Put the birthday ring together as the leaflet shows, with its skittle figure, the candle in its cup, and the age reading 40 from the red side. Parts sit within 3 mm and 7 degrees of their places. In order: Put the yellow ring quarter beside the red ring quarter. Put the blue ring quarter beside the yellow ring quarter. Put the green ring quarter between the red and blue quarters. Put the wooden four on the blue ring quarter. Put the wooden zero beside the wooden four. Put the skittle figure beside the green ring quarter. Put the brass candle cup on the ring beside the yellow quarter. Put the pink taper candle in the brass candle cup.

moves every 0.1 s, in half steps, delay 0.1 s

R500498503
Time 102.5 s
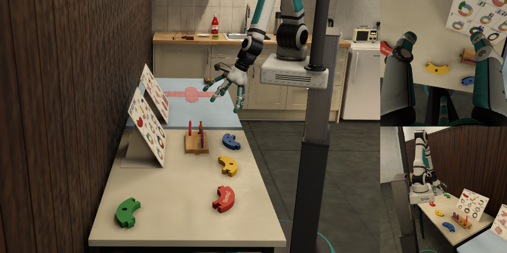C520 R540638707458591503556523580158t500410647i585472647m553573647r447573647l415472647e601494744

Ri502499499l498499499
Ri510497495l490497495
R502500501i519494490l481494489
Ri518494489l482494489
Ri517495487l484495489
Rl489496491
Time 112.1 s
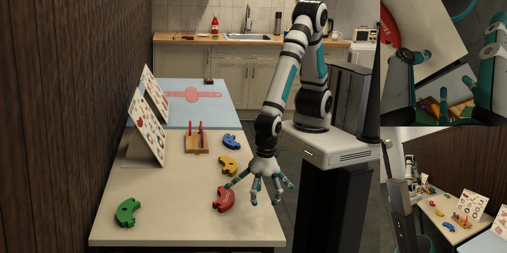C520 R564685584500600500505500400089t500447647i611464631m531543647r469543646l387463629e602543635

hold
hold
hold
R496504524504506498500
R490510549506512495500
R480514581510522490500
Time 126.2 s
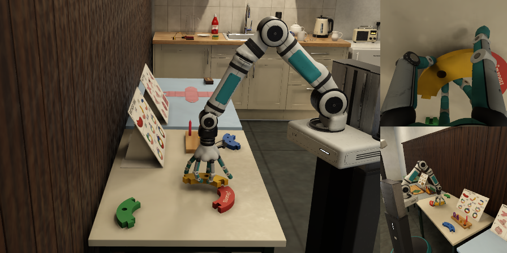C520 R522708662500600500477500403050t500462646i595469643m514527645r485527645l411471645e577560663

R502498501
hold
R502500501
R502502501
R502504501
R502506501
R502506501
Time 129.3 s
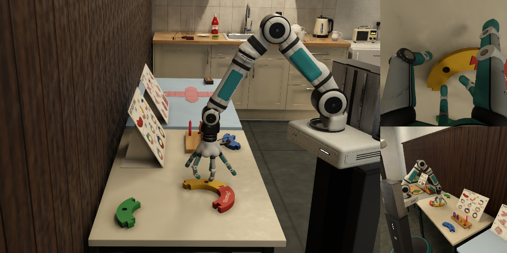C520 R524704669498600500460499408082t500448647i605466636m527540646r472539646l398467638e582557667

R530476597497586515500l494498495
R530480594496588517500t500501500r499501501
R529484588496590517500i504499497m501500500
R526486584496592517500i504499496
R524486580494592515500i504499496l499500499
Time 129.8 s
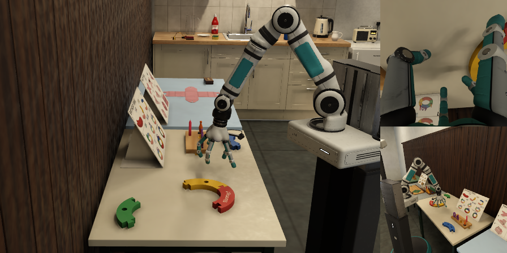C520 R531698694485599503408488463090t500446647i609465633m531543647r469543647l388464630e593550678

R524486578491592513500
R524488578489594512500
R525490576488594511500
R523490575488594511500
R522488576486594512500
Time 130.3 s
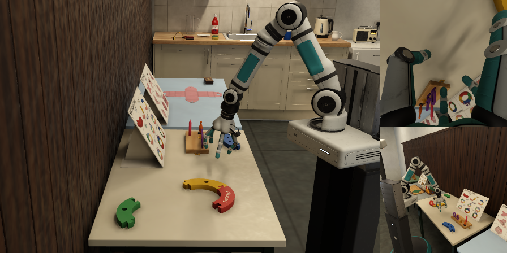C520 R537695715479597510415477547090t500447647i612464629m531542647r469543647l387464629e599548684

R522488576486594512500
R523490575486594512500
R522492576486592512500
R524492578485592511500
R523490579483594510500
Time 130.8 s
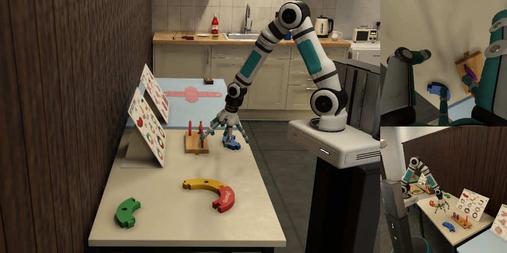C520 R543693736479597515485481597090t500447647i613464629m531542647r469543647l387464629e603548691

R523490582483594507500
R524492585482592505500
R524494588480590501500
R522500591479588495500
R521508595479584492500
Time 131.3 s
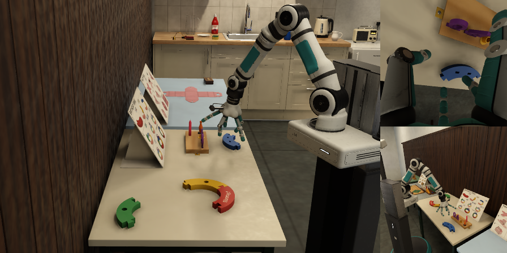C520 R550691758487598513565499576090t500447647i613464629m531542647r469543647l387464629e604552701

R525518598480578491500
R525526593482570490500
R520538573489554492500
R514546546495538497500
R508540520500520497500
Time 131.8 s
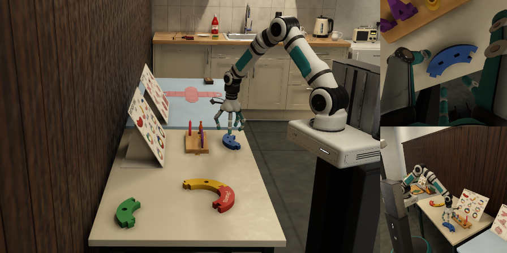C520 R556697782499600500598501519090t500447647i613464629m531543647r469543647l387464629e600566719

R504530505501508498500
R498516499
hold
hold
hold
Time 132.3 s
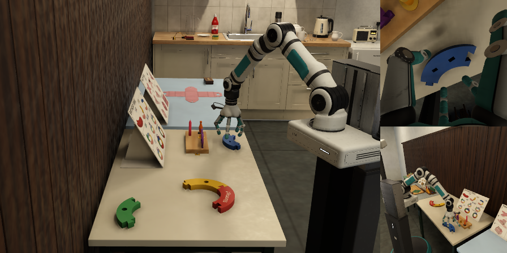C520 R557704785500600500600500509090t500447647i613464629m531542647r469543647l387464629e598572723

hold
hold
R501498496
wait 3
R502514497t500504500m498497500r502497500
R502530497t500505500m497496500r503496500
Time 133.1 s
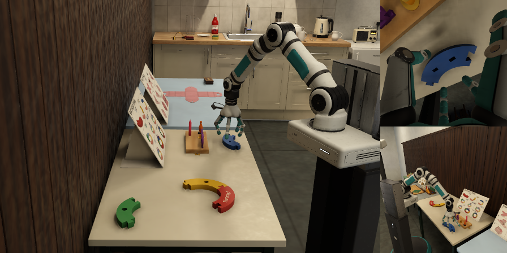C520 R557704784500600500600500509090t500447647i613464629m531542647r469543647l387464629e598571723

R501540498t500505500m497496500r503496500
R500540500502498501500t500505500m497496500r503495500
R501532498t500508499i499500501m496495499r504494499l502500502
R502520497t500501500i500499500m499499500r501499500l500499500
R501508498t500499500r500499500
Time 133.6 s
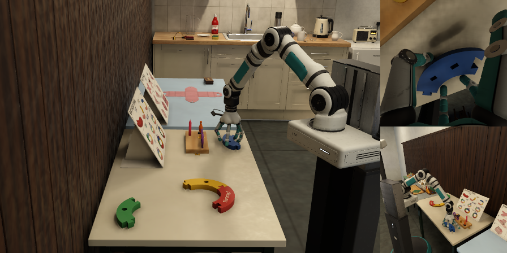C520 R557713784500600500599500510075t500455647i612464629m527537646r473537647l388464629e596577726

Rt500498500m500501500r499501500l499500499
Ri500501500
hold
Rt500501500m500499500r501498500
Rt500504500m498496500r503496500
R501500498
Rt500504500m497497500r503496500
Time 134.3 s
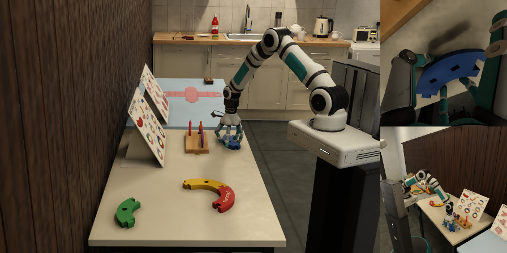C520 R557715784500600500599500510072t500456646i613464629m526536646r474535647l387463629e596577727

Rt500504500m497497500r503496500
Rt500504500m498497500r503496500
Rt500499500m498497500r499500500
Rt500499500m500499500r499501500
Rt500513496i498500502m495492497r506490496l503501503
R501498498t500526490i495501504m488483492r514481491l505502505
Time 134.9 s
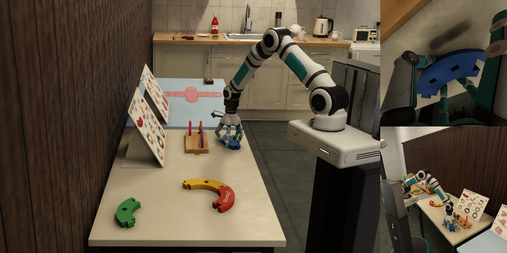C520 R557715784500600500599500510063t500459646i613464629m522531646r477532647l387463629e596577727

Rt500533483i494502505m483476487r518475486l506502505
Ri494502505m487476488r511478490l506502505
R501494498t500532483i494502505m493478491r507476490l506502505
R502478497500496500500i494502505m497478491r505475490l506502505
R502458490500488500500i494502504m498477491r504474490l506502504
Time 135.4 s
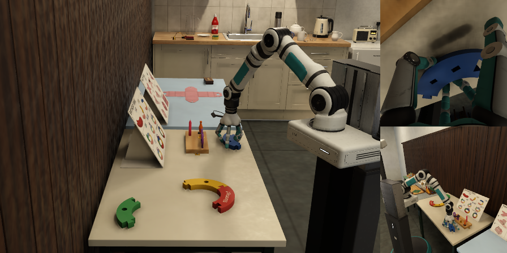C520 R557714784500600500599500510050t500464645i604466636m513528644r487529644l395466636e596577727

R508442464500466500500i494502504m498476491r503474490l506502504
R514436434500444500500i493502504m499476491l506502504
R516442414500426500500i493502504m500476491r501473490l507502504
R513454404500414500500i493502504
R507466403498406499500i494502503m501476491r500473489
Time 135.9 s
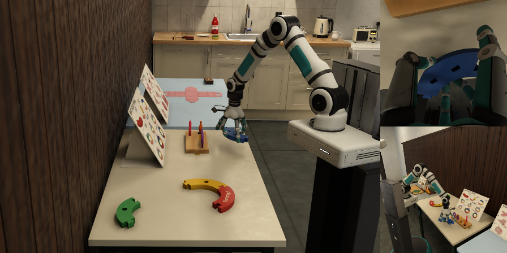C520 R560700770500600501584500554050t500463645i595469642m513527644r487528645l405469643e600564716

R503474405498402499500m502476491r499473489l503501501
R498480408498402499500
R493482412498402499500m503476492r498473490l503501501
R490484417500400500500m504476492r497473490
R485486421500398500500
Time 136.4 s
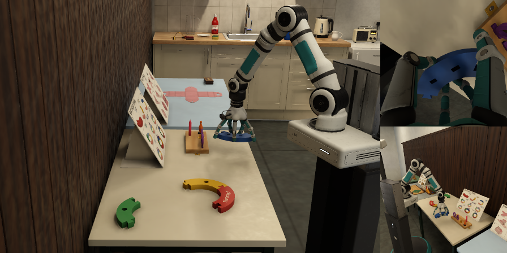C520 R559695745500600501510499599050t500463646i590471645m513527644r486528645l410471644e603552701

R482490424498400499500m506475492r495473490
R478492426498400499500
R476492427497398500500m507475492r494473490
R474494428497398500500
R472496432500400500500m509475492r493473491
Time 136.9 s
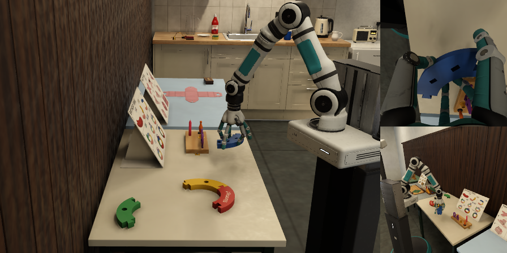C520 R553693725500600500425500566050t500462646i590471645m514526644r486527645l410471645e603548691

R471496433500400500500
R468496434500398500500m510475492r491473491
R467498435497398500500
R467498435497398500500m512475492r490473491
R467498435500400500500r489473491
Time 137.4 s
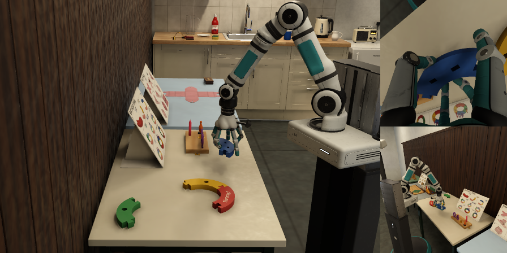C520 R544692708500600500402500479050t500462646i590471645m514526644r485527645l410471645e599547683

R464498436500400500500
R461500436499400502500t500534482m514475492r488473491
R460500435499398502500
R458500434500398500500
R457500433500400500500
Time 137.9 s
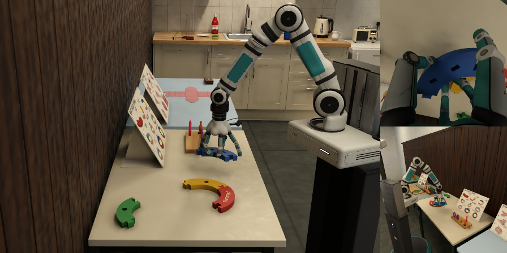C520 R533692690500600500460500409050t500462646i590471645m514526644r485527645l410471645e595549676

R455498432497400500500
R453498431497402500500
R450500428500402500500
R445502425499402502500
R443502421499406502500
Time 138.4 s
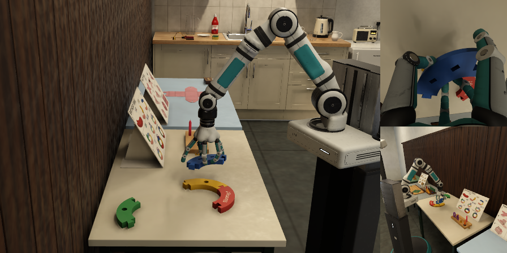C520 R520693672501600501548500412050t500462646i590471645m514526644r485527645l410471645e587553669

R440506419499412502500
R438510420499420502500
R448522432500436500500
R458530449499452502500
R476534471499470502500
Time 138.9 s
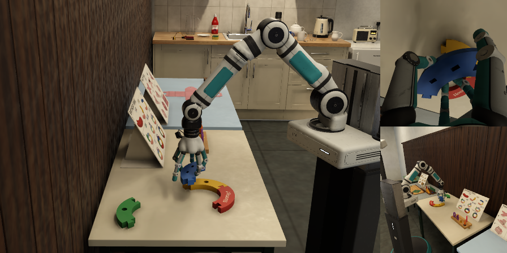C520 R504697651500600501594500466050t500462646i590471645m514526644r485527645l410471645e577561659

R492528490499484502500
R500516500
hold
hold
hold
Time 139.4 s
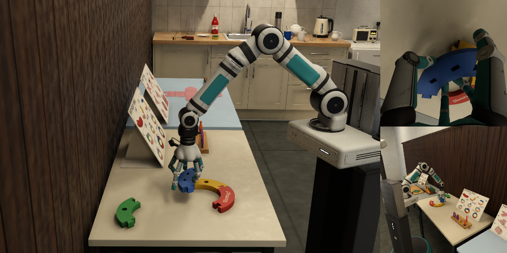C520 R502702649500600500597500477050t500462646i590471645m514526644r485527645l410471645e572566657

hold
hold
R502498504
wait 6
R486502492
R471508482
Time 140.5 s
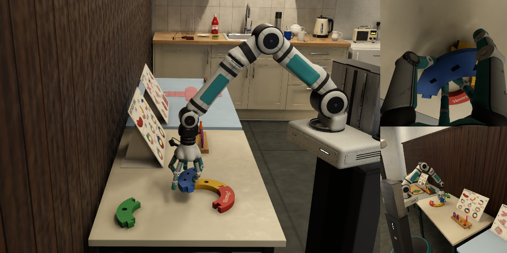C520 R502703649500600500597500476050t500462646i590471645m514526644r485527645l410471645e572566657

R460516477
R462520478497500500500
R473520486
R487516494
hold
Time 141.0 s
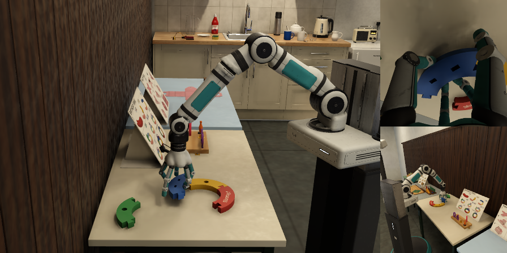C520 R493708644500600499597500476050t500462646i590471645m514526644r485527645l410471645e566574655

hold
hold
R502500501
R502502501
R502504501
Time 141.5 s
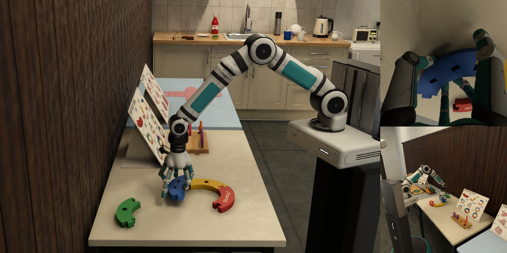C520 R493709644500600499597500476050t500462646i590471645m514526644r485527645l410471645e566575655

R502506501t500535481m514476493r487473492
R502506501
R502504501
hold
hold
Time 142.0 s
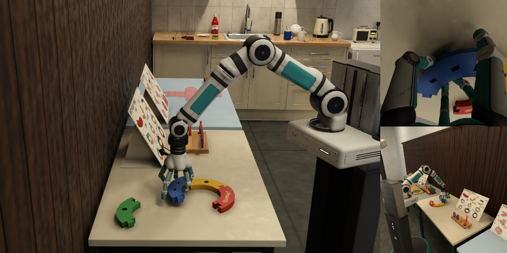C520 R493710644500600499597500476050t500462646i590471645m514526644r485527645l410471645e565576655

hold
R500496500
R500494500
hold
R504496501
hold
R503498502
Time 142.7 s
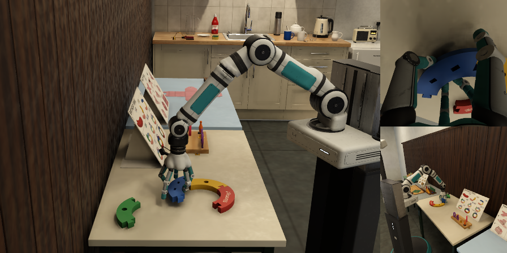C520 R493710644500600499597500476050t500462646i590471645m514526644r485527645l410471645e565576655

R502498504
hold
R500498503
R499498502
R500500500
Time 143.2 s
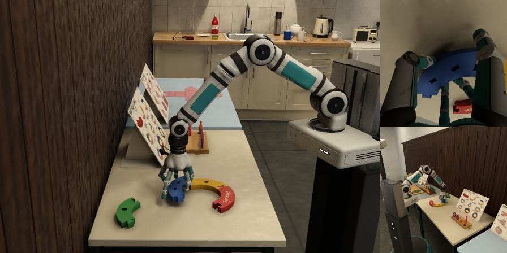C520 R493710644500600499597500476050t500462646i590471645m514526644r485527645l410471645e565576655

R503502500
hold
hold
hold
R502508501
R502518501
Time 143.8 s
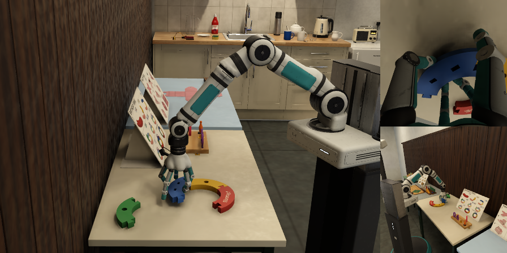C520 R493711644499600499597500476050t500462646i590471645m514526644r485527645l410471645e565576655

R502522501
R500516500
R500508500
hold
hold
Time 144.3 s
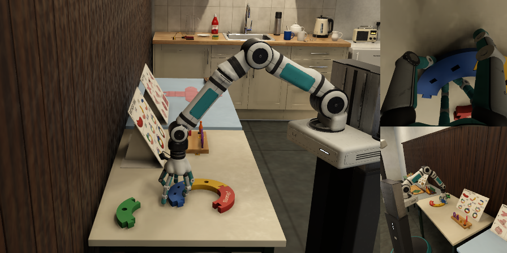C520 R493715644500600499597500476050t500462646i590471645m515526644r485527645l410471645e563579655

Rt500519493m505488498r495486497
R502498501t500499500m500499500r500499500
Rm501500500r499500500
Rm501500500r499500500
R502496501t500501500m502501500r498501500
R502492501t500500499
R502478501t500496500i501500499m505504500r495504500l498500499
R500458500499500504500t500491500i511496494m512510501r488510501l489496494
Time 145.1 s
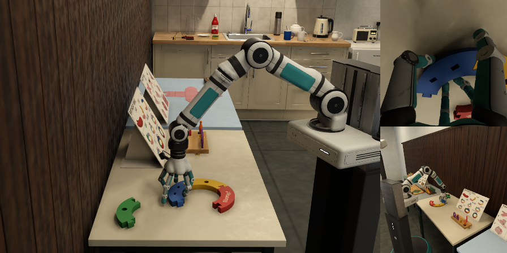C520 R493714644500600499597500476056t500459646i590471645m515529645r484530645l410471645e563578655

R494438491497498522500t500488500i516495490m513512501r486512500l484495491
R488426479493498544500t500489500m511511501r489510500l485495490
R474424460489498554500t500494501i511496492l488496491
R460430445490498549500t500499501i509497493r498502501l492497493
R453444445496498512500t500502501r499501501l495498495
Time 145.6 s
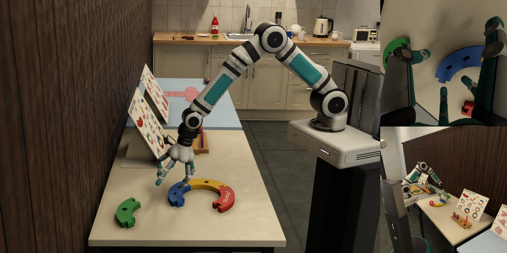C520 R487697638469595494593529477090t500445647i608465633m530542646r470542646l391465633e574564654

R454456451504498473500t500502500i503499497
R459464461508498457500l498500498
R467470470509500455500i501500499
R476476478508500464500
R483482483506500477500
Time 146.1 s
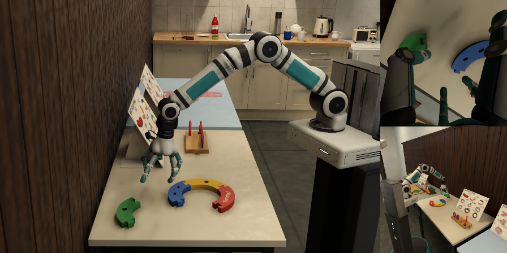C520 R477687626492600498597507479090t500447647i612463629m531543646r469543647l388464629e569572649

R490486490502500490500
hold
R502498501
hold
R502498501
